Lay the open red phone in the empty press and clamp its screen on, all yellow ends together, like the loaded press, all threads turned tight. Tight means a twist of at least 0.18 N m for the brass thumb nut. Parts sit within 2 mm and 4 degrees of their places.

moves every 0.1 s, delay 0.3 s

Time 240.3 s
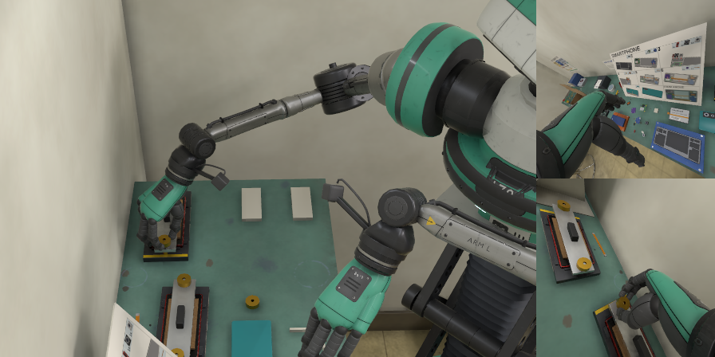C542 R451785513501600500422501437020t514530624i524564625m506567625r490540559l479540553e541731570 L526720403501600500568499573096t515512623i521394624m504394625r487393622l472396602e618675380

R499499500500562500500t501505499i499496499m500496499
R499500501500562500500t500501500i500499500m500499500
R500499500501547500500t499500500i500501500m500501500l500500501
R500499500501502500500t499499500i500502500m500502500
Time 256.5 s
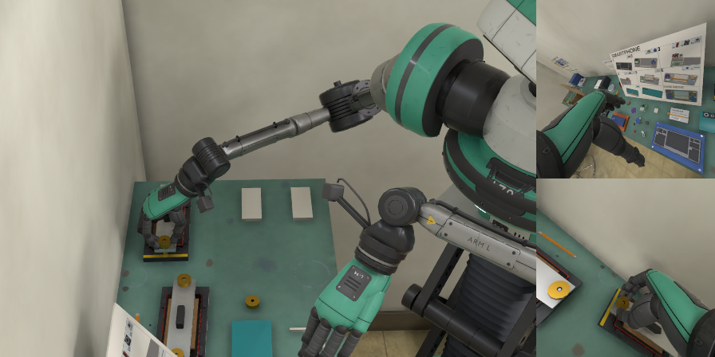C542 R451785513501600499400501499020t515530624i524565625m507565625r490542557l478541551e544738565 L526720403501600500568500573096t515512623i521394624m504394625r487393622l472396602e618675380

R500500499501512500500t500500499i500502500m500502500r500499501
R500501500501467499500t501499499i500503500m500503500e510489532
R501500501501444499500t501498500i500503500m500503500
R502499501500439500500m500502500
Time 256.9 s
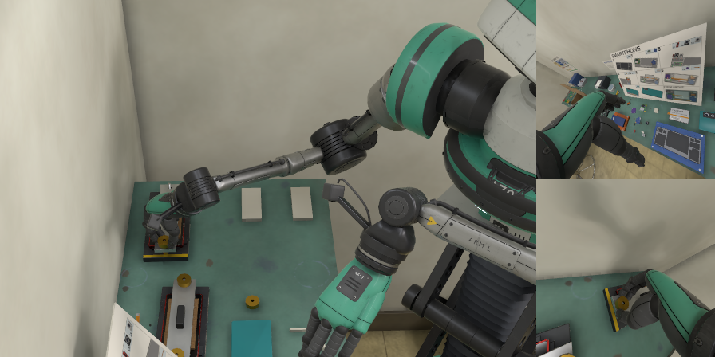C542 R451785512499600499428500570023t514528625i525566626m507566625r490542556l478541551e539749544 L526720403500600500568500573096t515512623i521394624m504394625r487393622l472396602e618675380

R502499500500439501500m500501500
R500498499500440501500t500499500r500500502l500499501
R499498499500444501500r500500503
R499499501499448500500m500499500r500500503l500499501
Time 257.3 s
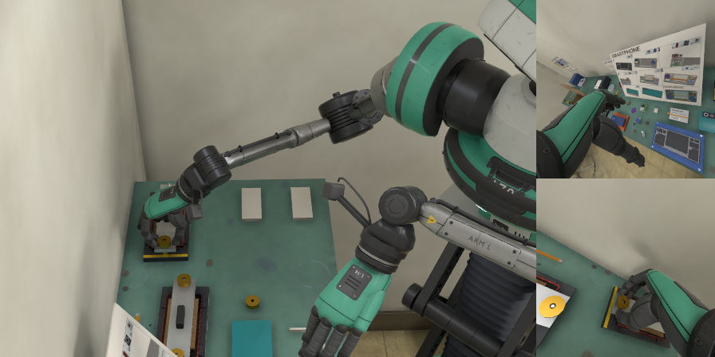C542 R452786513501600500400501499028t515526624i525569626m507569625r490541557l478541551e544742560 L526720403500600500568500573096t515512623i521394624m504394625r487393622l472396602e618675380

R499499502499450500500t500499500i499500500r500500504l501499505
R498499501500450500500
R498499500500449501500t500502500i499496500r500499506l501499506
R499499500499449500500t500505500i500494500r500499504
